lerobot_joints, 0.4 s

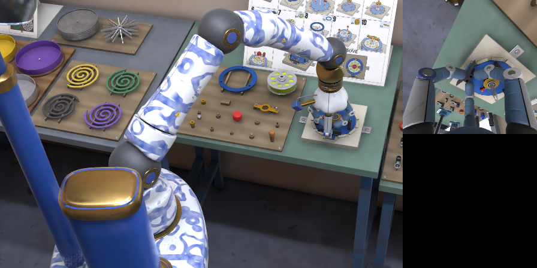R joints 44 48 -16 83 12 51 -52, 368 -444 39, -4 -2 -100, 98 -19 -3, 18, tips 0 -17 132, 14 8 131, -15 8 131. Torso joints 512. Base. Camera -878 -301 1317, 69 11 -71, 5 -99 -10
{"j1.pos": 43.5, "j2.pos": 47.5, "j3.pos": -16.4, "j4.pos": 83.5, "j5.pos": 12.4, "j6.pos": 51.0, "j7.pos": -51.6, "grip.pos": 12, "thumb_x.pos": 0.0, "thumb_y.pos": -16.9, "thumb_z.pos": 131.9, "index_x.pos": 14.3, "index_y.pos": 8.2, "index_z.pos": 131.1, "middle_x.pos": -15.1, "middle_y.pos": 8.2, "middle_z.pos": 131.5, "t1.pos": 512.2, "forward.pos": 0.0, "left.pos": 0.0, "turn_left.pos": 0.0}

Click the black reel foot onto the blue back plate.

{"j1.pos": 43.7, "j2.pos": 48.5, "j3.pos": -16.1, "j4.pos": 83.4, "j5.pos": 12.6, "j6.pos": 50.0, "j7.pos": -51.7, "grip.pos": 2, "thumb_x.pos": 0.0, "thumb_y.pos": -7.9, "thumb_z.pos": 126.3, "index_x.pos": 2.3, "index_y.pos": 0.7, "index_z.pos": 122.4, "middle_x.pos": -1.7, "middle_y.pos": 1.2, "middle_z.pos": 121.7, "t1.pos": 512.1, "forward.pos": 0.1, "left.pos": -0.1, "turn_left.pos": 0.0}
